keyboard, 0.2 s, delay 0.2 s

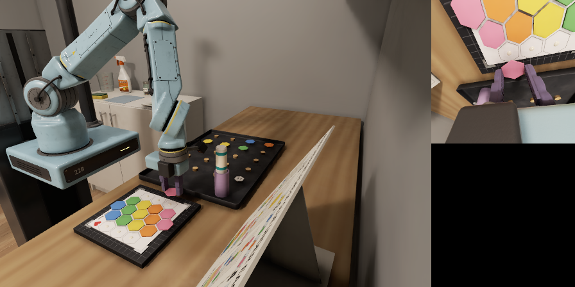R -102 351 539, 1 100 0, -88 1 48, 34. Base. Camera 1184, -1 39 92, 100 2 0

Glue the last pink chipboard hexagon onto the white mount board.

> f1 s1 x3
